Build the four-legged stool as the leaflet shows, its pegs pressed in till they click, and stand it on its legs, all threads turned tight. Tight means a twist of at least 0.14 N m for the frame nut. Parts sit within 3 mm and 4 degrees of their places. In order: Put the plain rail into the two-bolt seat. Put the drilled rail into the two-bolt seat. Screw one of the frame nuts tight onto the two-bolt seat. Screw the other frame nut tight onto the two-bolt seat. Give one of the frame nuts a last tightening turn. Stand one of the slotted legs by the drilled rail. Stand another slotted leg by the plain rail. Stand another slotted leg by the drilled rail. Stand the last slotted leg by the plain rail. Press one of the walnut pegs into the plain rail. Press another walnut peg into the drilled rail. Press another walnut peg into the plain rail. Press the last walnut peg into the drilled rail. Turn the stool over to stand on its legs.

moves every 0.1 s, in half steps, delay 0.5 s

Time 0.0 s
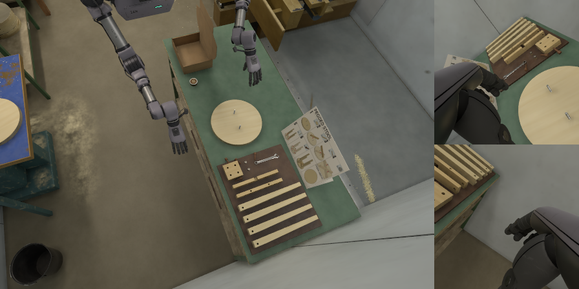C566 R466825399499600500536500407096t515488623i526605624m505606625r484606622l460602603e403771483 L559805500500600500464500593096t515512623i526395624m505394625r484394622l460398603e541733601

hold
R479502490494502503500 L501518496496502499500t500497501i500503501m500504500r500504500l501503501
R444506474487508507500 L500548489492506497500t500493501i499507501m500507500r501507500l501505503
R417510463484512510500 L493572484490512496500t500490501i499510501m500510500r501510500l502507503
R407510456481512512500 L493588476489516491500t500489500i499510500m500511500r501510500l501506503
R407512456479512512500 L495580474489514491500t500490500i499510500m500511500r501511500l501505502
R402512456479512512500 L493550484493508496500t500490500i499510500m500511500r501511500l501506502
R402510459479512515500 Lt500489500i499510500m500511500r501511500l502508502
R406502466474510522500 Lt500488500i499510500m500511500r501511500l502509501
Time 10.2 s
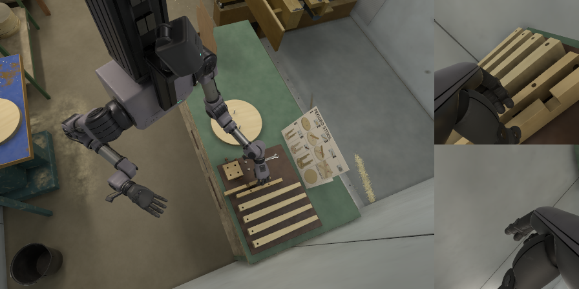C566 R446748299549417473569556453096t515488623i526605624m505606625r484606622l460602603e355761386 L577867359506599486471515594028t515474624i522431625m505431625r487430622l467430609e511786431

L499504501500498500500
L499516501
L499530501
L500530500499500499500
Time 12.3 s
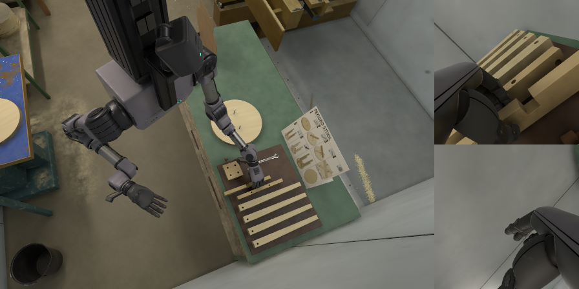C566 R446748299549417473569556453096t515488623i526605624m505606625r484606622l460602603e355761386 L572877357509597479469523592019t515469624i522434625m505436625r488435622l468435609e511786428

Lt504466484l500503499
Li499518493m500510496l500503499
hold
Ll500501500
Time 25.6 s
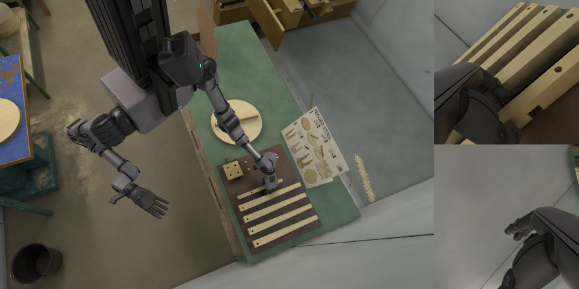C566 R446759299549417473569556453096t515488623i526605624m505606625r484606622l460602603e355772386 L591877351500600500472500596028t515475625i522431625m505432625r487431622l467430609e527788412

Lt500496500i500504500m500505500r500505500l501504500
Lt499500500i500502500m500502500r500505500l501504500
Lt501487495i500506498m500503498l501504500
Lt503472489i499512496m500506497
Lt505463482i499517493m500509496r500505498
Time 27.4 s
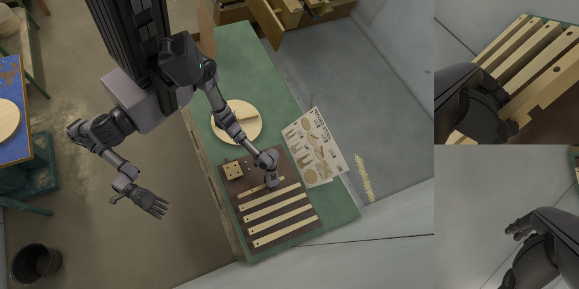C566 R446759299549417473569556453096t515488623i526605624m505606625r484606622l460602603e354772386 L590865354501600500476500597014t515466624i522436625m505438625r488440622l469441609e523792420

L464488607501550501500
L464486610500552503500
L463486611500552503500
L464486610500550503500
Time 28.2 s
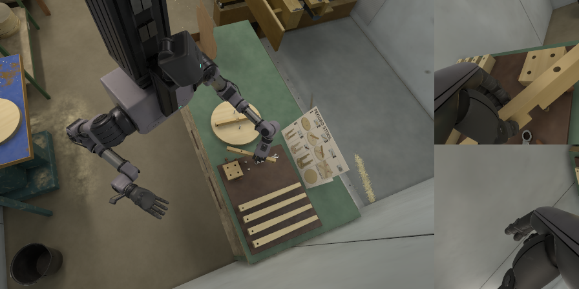C566 R446759299549417473569556453096t515488623i526605624m505606625r484606622l460602603e354772386 L575857398501600501545499589014t515466624i522436625m505438625r488440622l469441609e526787463

L464488610499550504500
L462496610499550504500
L463504603499546504500
L472520580499534504500t504467484i498520492r500505498
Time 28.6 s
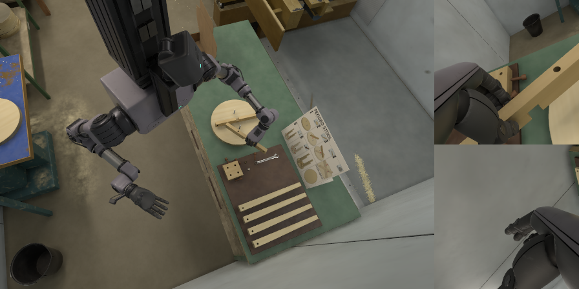C566 R446759299549417473569556453096t515488623i526605624m505606625r484606622l460602603e354772386 L567854422501600500575499566014t515466624i522436625m505438625r488440622l469441609e529776482

L484534555500522503500
L491526525501512501500
hold
hold
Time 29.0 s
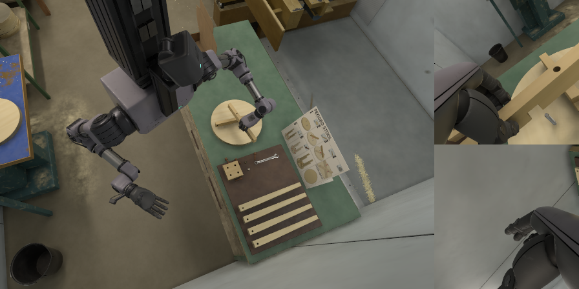C566 R446759299549417473569556453096t515488623i526605624m505606625r484606622l460602603e354772386 L559852445499600499594501534014t515466624i522436625m505438625r488440622l469441609e531762494

hold
L499510499504500501500
L499518499507502502500
L499516496
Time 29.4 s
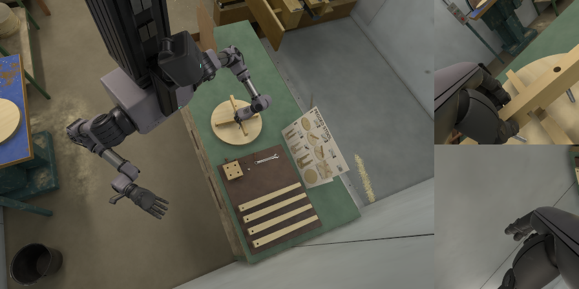C566 R446759299549417473568556453096t515488623i526605624m505606625r484606622l460602603e354772386 L554857458497600499599504516014t516466624i522436625m505438625r488440621l469441609e528762496

L500510497503502500500
L500508500
L500510500
hold
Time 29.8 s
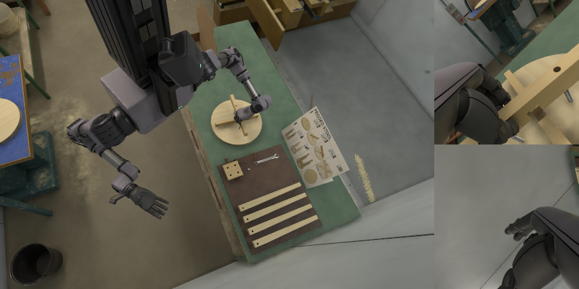C566 R446759299549417473569556453096t515488623i526605624m505606625r484606622l460602603e355772386 L554858458496600500599504515014t516466624i522436625m505438625r488440621l469441609e527764495

L500502500
hold
hold
L503508500
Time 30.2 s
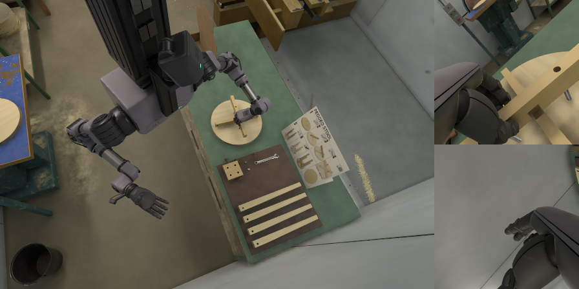C566 R446759299549417473569556453096t515488623i526605624m505606625r484606622l460602603e355772386 L554861458496600503599504514014t516466624i522436625m505438625r488440621l469441609e525769492

L503520500
L503524500499500499500
L501522501
L501516501t503468485
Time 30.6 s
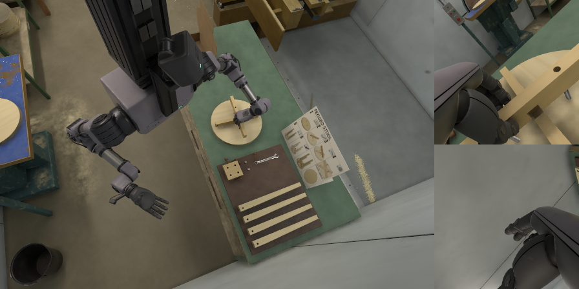C566 R446759299549417473569556453096t515488623i526605624m505606625r484606622l460602603e355772386 L554862458496600503599504514014t516466624i522436625m505438625r488440621l469441609e525770491

L503510500
L503506500
hold
L500502500
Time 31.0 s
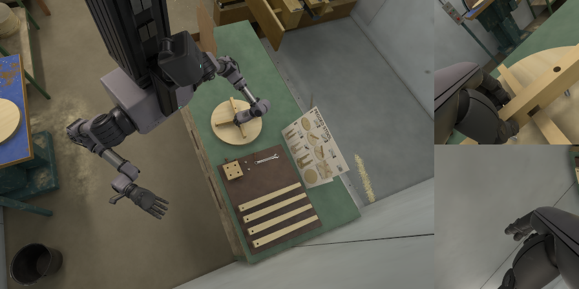C566 R446759299549417473568556453096t515488623i526605624m505606625r484606622l460602603e355772386 L554866458496600502599504514014t516466624i522436625m505438625r488440621l469441609e523773489

hold
L500502500
hold
hold
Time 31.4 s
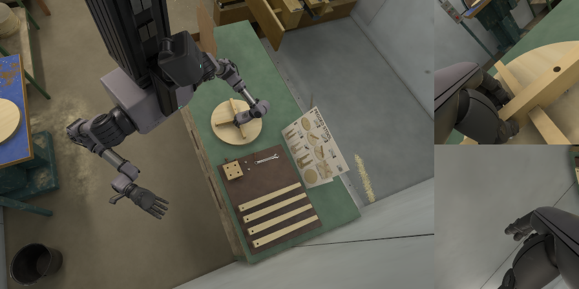C566 R446759299549417473568556453096t515488623i526605624m505606625r484606622l460602603e355772386 L554868458496600502599504514014t516466624i522436625m505438625r488440621l469441609e522775486

L501498501
L500492500
hold
hold
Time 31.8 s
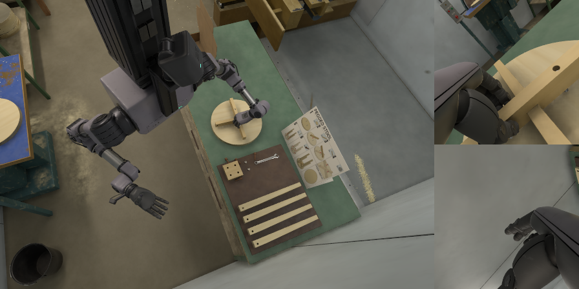C566 R446759299549417473569556453096t515488623i526605624m505606625r484606622l460602603e355772386 L554869458496600502599503514014t516466624i522436625m505438625r488440621l469441609e522776486

hold
L503500500
L503502500
hold
